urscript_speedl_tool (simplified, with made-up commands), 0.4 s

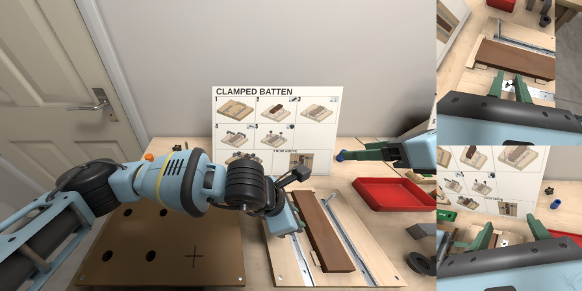R 341 234 257, -26 70 67, 93 0 36, 72. L 192 369 162, 70 71 4, 5 1 -100, 24. Base. Head 0 40. Camera 421, 0 64 77, 100 0 0

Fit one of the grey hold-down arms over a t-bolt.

right: speedl(in_tool([-0.040, 0.054, 0.009, -0.38, -0.08, 0.39]), a=5)
right: rq_move(88)
left: speedl(in_tool([-0.008, -0.029, -0.146, 0.06, 0.00, -0.09]), a=5)
left: rq_move(199)
set_base([0.000, 0.000, 0.000])
set_head([0.00, 0.00])
